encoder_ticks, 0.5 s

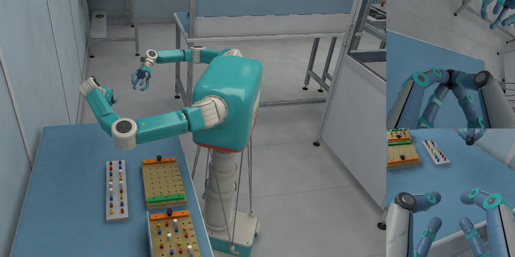R joints 61 51 -52 90 136 -53 65, 495 -72 184, -7 94 -34, 76 -17 -63, 38, tips 0 -25 123, 26 0 123, 0 26 123, -26 0 123. L joints 69 56 -47 86 -62 72 -51, 526 152 209, 1 -74 -67, -1 -67 74, 10, tips 0 11 123, 12 0 123, 0 -12 123, -12 0 123. Torso joints 403. Base. Camera -234 1427 1045, 23 -80 -56, -95 -30 4
2742,2629,1461,3076,3592,1445,2790,38,0,-25,123,26,0,123,0,26,123,-26,0,123,2831,2687,1515,3028,1347,2866,1472,10,0,11,123,12,0,123,0,-12,123,-12,0,123,403,0,0,2048

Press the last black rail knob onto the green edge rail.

2642,2413,1552,3005,3647,1533,2667,38,0,-25,123,25,0,123,0,25,123,-25,0,123,2724,2712,1619,3102,1460,2786,1432,0,0,2,118,0,0,117,0,0,116,0,0,116,403,0,0,2048
